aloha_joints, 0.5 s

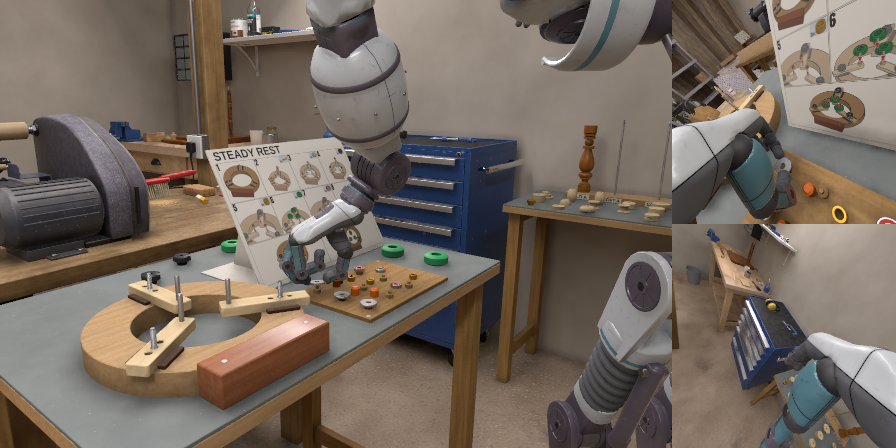R joints 113 22 -60 113 67 -115 78, 599 54 573, 0 0 -100, 100 0 0, 119, tips 21 -14 152, 30 130 154, 6 130 155. L joints 81 124 -132 134 14 -65 148, 42 653 24, 0 0 -100, 18 -98 0, 11, tips 24 -35 133, 26 -77 135, 9 -55 81. Torso joints 517. Base. Camera -887 663 373, 97 -5 -24, -5 -100 0
[1.415, 2.161, -2.296, 2.333, 0.237, -1.135, 2.589, 0.09, 0.024, -0.035, 0.133, 0.026, -0.077, 0.135, 0.009, -0.055, 0.081, 1.965, 0.376, -1.050, 1.970, 1.164, -2.010, 1.363, 1.00, 0.021, -0.014, 0.152, 0.030, 0.130, 0.154, 0.006, 0.130, 0.155, 0.517, 0.000, 0.000, 0.000]

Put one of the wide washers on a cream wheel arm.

[1.330, 2.264, -2.172, 2.303, 0.308, -1.013, 2.482, 0.06, 0.024, -0.037, 0.132, 0.027, -0.075, 0.134, 0.009, -0.054, 0.082, 1.965, 0.375, -1.050, 1.969, 1.164, -2.010, 1.363, 1.00, 0.021, -0.014, 0.152, 0.030, 0.130, 0.154, 0.006, 0.130, 0.155, 0.517, 0.000, 0.000, 0.000]
